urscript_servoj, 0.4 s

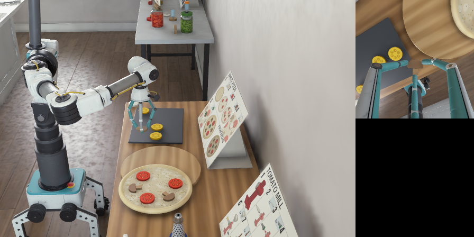R joints 100 64 -82 101 -87 100 8, 515 -300 97, 0 0 -100, -87 -49 0, 45, tips 0 -27 200, 26 14 199, -25 15 199. Torso joints 251. Base. Camera 607 -1894 1066, 4 86 -50, 100 -4 0
servoj([1.7420, 1.1193, -1.4356, 1.7632, -1.5212, 1.7400, 0.1344])
rq_move(190)
set_thumb([0.000, -0.027, 0.200])
set_index([0.026, 0.014, 0.199])
set_middle([-0.025, 0.015, 0.199])
set_torso([0.251])
set_base([0.000, 0.000, 0.0000])

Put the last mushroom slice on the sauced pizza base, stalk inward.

servoj([1.7331, 1.1705, -1.4205, 1.6569, -1.5451, 1.7469, -0.3827])
rq_move(211)
set_thumb([0.000, -0.024, 0.198])
set_index([0.022, 0.011, 0.199])
set_middle([-0.021, 0.011, 0.198])
set_base([0.000, 0.000, 0.0001])
